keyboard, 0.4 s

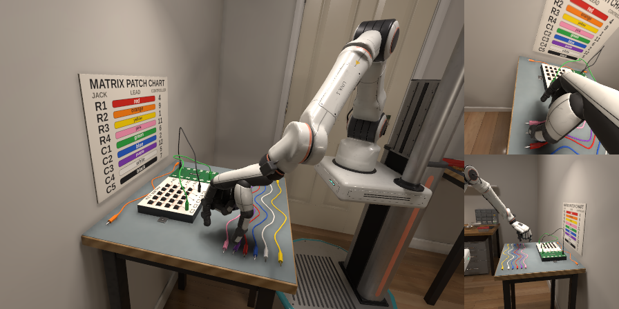R 5 363 445, -14 97 -19, -80 0 59, 46, tips 21 20 177, 21 113 178, 8 62 105, -14 57 94, -30 55 85. Base. Camera 413, 3 34 94, 100 -9 0

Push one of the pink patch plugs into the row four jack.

> f11
